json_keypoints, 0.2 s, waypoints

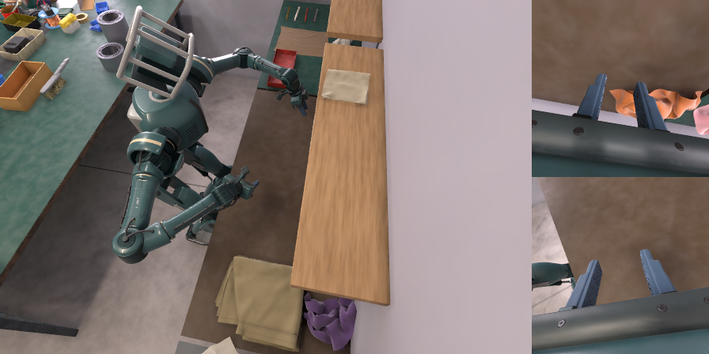R 372 -172 961, 26 72 -64, 94 -34 0, 50. L 544 321 874, 43 0 -90, 0 100 0, 36. Base. Camera 531 -738 1929, -9 52 -85, 99 17 0
{"right": {"points": [340.0, -258.6, 1038.2, 338.6, -160.2, 961.2, 404.4, -184.1, 961.3]}, "left": {"points": [492.9, 320.5, 982.0, 544.4, 348.8, 873.7, 544.2, 292.8, 873.4]}, "base": [0.0, 0.0, 0.000]}

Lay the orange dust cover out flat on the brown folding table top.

{"right": {"points": [340.0, -258.4, 1038.2, 338.6, -159.9, 961.2, 404.4, -183.8, 961.3]}, "left": {"points": [506.2, 318.8, 979.0, 557.7, 347.0, 870.7, 557.4, 291.0, 870.4]}, "base": [0.0, -0.1, 0.000]}
